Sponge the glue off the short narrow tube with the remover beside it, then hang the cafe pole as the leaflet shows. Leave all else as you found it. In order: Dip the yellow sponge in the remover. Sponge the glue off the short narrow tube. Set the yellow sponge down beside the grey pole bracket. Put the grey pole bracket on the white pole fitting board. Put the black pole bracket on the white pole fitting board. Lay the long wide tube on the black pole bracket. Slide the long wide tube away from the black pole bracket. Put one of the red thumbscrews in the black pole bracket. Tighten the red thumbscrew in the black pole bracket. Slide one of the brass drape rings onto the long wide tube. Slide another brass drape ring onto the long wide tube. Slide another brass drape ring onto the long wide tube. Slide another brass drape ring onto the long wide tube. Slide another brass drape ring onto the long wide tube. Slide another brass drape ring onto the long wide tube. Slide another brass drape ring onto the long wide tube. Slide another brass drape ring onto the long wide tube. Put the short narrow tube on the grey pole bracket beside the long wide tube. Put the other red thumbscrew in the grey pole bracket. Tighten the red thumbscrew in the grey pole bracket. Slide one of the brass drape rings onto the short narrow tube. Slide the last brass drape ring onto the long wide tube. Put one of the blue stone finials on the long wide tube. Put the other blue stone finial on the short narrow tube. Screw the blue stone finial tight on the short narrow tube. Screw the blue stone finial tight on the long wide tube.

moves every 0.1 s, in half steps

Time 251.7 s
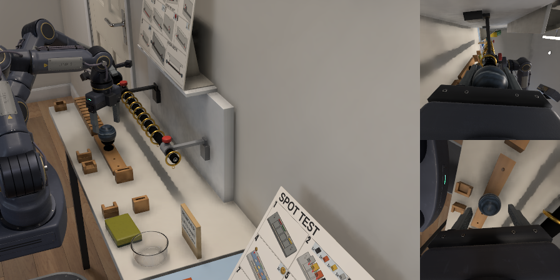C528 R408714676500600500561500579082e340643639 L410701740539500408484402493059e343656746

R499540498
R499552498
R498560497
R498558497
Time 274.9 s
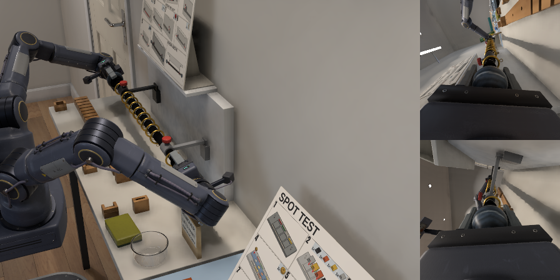C528 R470701597461499592519598509059e429655543 L411701736539501408543588519059e326670754

R497500499492500517500 L500498500543502395500
R497500499523502443500 L500498500542502394500
R499498498540502405500 L499498498542502394500
R500498500539500400500 L499498498541502396500
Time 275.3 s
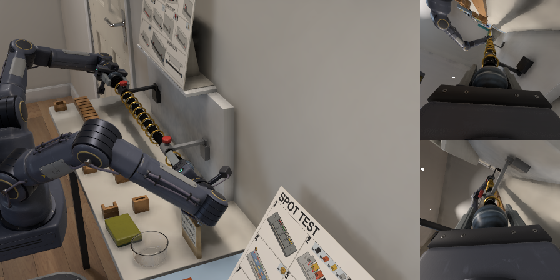C528 R469701597461499592547586520070e428656542 L411701737539501408587533537059e322678756

R500500500539500400500 L499498498541502396500e485554510
R499500498543500398500 L497498499542502394514
R499500498542500401500e493518474 L497498499541502396511
R499498498542500401481 L497498499537502411500
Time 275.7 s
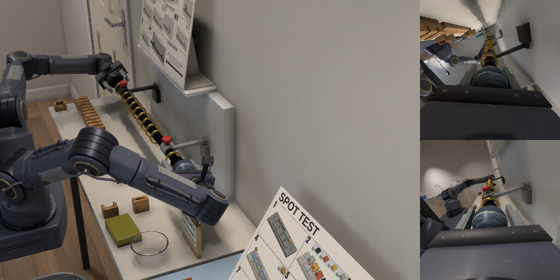C528 R470701597461500592590523538070e427658538 L411701737540500408581452535059e318689758

R499498498542500401500 L497498499507502481500
R497498499538500413500 L497498499477502557500
R497498499508500483500 L498498497460502598500
R497498499476500555500 L499498498457500605500
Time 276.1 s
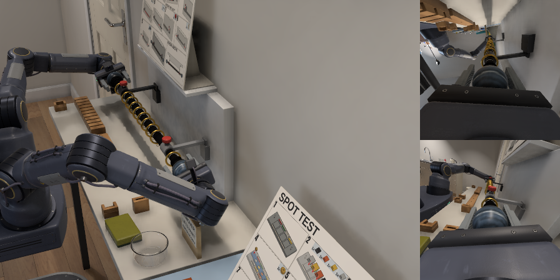C528 R470701597461500592590477538059e426660534 L411701736539500408591485538070e319686757

R497498499461500593500 L499498498457500605500
R497500499459500601500 L497498499457500605500
R499500498459500601500 L497498499457500605500
R499498498458500599500 L499500498457500602500
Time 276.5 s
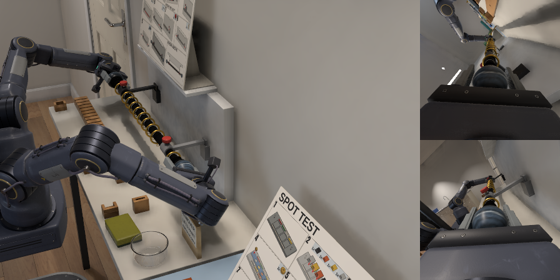C528 R470701597461499592578554533059e427657539 L411701737539500408571564530070e323675755

R497498499456500600500 L499498498457500605500
R497500499457500597514 L499498498457500602500
R497500499458500599511 L497498499457500602500
R499500498464500586500 L497500499456500603500e522478493
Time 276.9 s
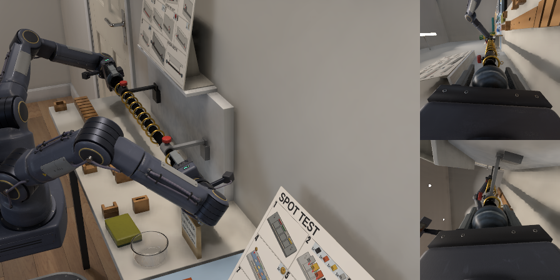C528 R470701597461499592527595512059e429655544 L411701737539500408514599506070e328668753

R499500498492500517500e501502497 L499498498457500605500
R497498499522500441500 L499498498459502604500
R497498499539502407500 L499498498457502602500
R500498500542502401500 L497500499457500605500
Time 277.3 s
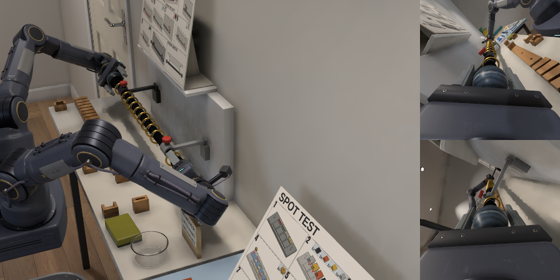C528 R469701597461500592547586520070e428656542 L411701736538500408442578476070e333663751

R499500498541500399500 L497500499457500605500
R499498498541500396500 L499498498457500605481
R499498498544500400500 L499498498459500604500
R497498499544500400481 L499498498463500592500
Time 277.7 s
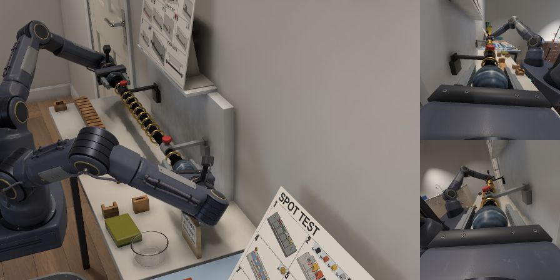C528 R470701597461499592591513539070e427658538 L411701736538500408408496462060e338659748

R497500499542500401500 L499498498493500519500
R497500499535500412500 L500498500524500440500e485514510
R499498498508500479500 L499498498540500402500
R499498498479500553500 L499498498542500394500
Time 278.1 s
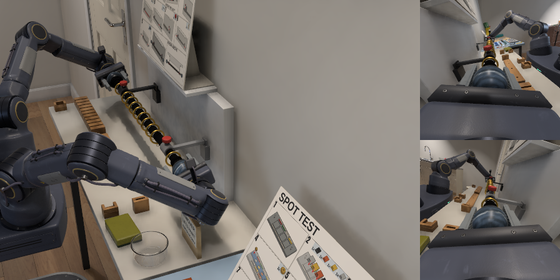C528 R470701597461500592589476538059e426660535 L411701736538500408415539465059e336660749

R499498498462500590500e505490516 L499498498542500394500
R499498498460500595500 L499498498541500396500
R499498498460500598500 L499498498543500395500
R499498498460502595500 L499498498541500396500
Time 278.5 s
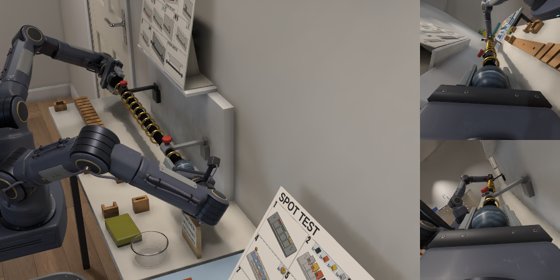C528 R470701597461499592579551534059e428658539 L411701736538500408469594488059e331664751

R499500498458502595500 L499498498541500396500e475532513
R499500498459500596514 L499498498541500396515
R499500498459500596511 L499498498543500395511
R499500498462500587500 L499498498539500403500
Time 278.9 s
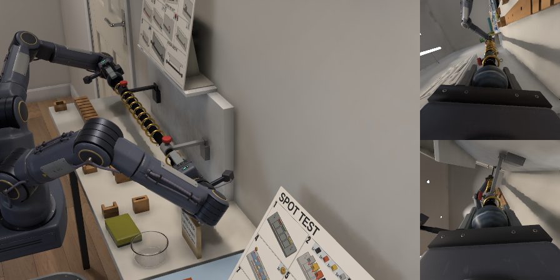C528 R470701597461499592532594515059e429656543 L411701736539501408535592516059e326670754

R499500498476500555500 L499498498523500439500
R499500498490502518500 L499498498508500479500
hold
R497498499500500500500
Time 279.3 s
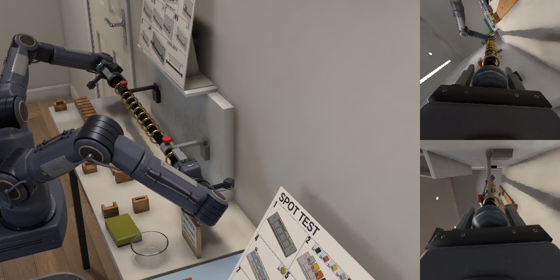C528 R470701597462500592508600504070e429654545 L411701736539501408559577525070e325672755

hold
hold
R498498501498500501500 L497498499501500497481
R498498501501500494500 L497498499503500489500
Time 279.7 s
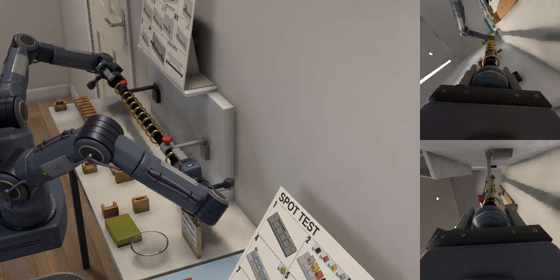C528 R470701597461500592507600503070e429654545 L411701736539500408560576526059e324673755

R498498501516500462500 L497500499517500456500
R499498498532500426500 L497500499534502418500
R499500498539500407500 L497498499541502399500
R499500498541500404500 L497498499541500399500
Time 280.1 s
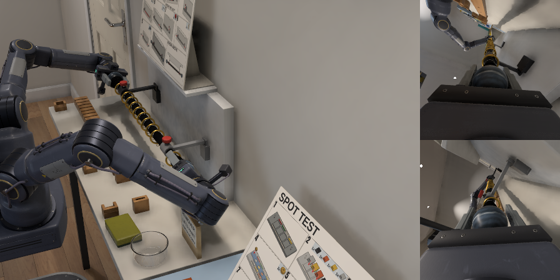C528 R470701598461500592557578524070e428656542 L411701736539501408590522538059e322678756

R497498499541500404500e494514475 L497498499541502399500
R499498498540502402500 L497500499541502396514
R499500498539502403500 L497500499541502396511e491560508
R497500499541500404481 L497498499537502411500
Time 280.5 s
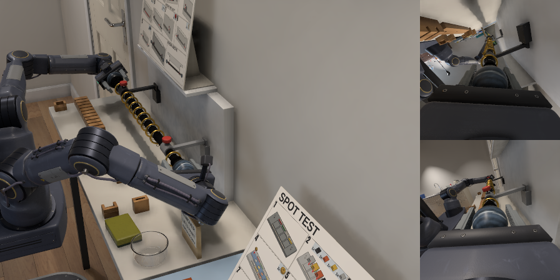C528 R470701597462500592592512538070e427658537 L411701736539500408576444533068e318689758

R498498501541500404500 L497498499507502484500
R499498498534500415500 L499498498476502560500
R499498498507500484500 L499498498459500596500
R499498498477500557500 L499498498456500603500
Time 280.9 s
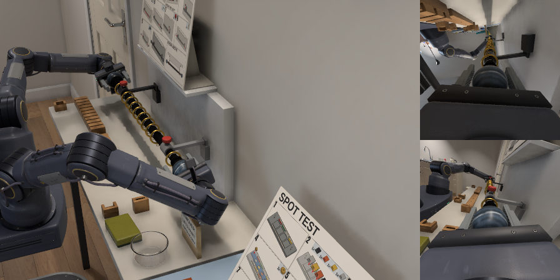C528 R470701598461500592588470537059e426660535 L411701736539500408589475538070e319685757

R499498498459500594500 L499498498457500605500
R499498498459500601500 L499498498459500604500
R499498498458500599500 L497498499457500602500
R499500498458500599500 L497498499457500602500
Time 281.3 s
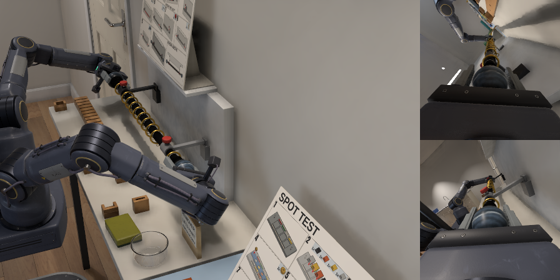C528 R470701598461500592577554533059e428657540 L411701737539500408571564530070e323675755

R499500498458500599500 L499498498457502605500
R499498498459500596514e504494514 L499498498457502602500
R499498498458500599511 L499500498457500602500
R499498498462500587500 L499498498459500604500
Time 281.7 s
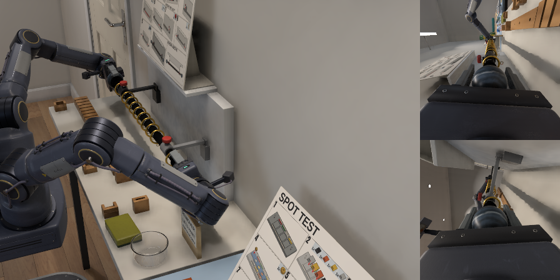C528 R470701598461500592519598508059e429655543 L411701736539500408504600502070e328668753

R499498498493500516500 L499498498459500604500
R499500498523500443500 L497498499457500605500e519482493
R497500499538500406500 L497500499457500605500
R497500499542502401500 L499500498457500602500
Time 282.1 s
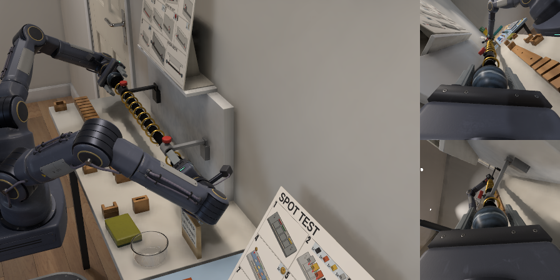C528 R470701598461500592555581523070e428655542 L411701736539500408435571473070e332663751

R497500499544500400500 L499498498457500605500
R499500498543500398500 L499498498457500605481
R499498498541500399500 L499498498457500602500
R497498499543500398481 L498498501462500590500
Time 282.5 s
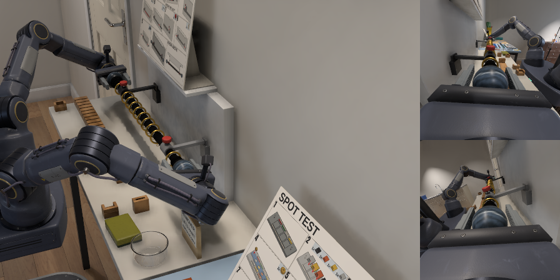C528 R470701598461500592591514539070e427658538 L411701736539500408408497461070e338659748

R499498498542500401500 L497498499493500519500
R499498498538500413500 L499500498525500442500
R497498499508500483500e499508491 L499500498541500404500
R498500501477500557500 L500500500541500396500
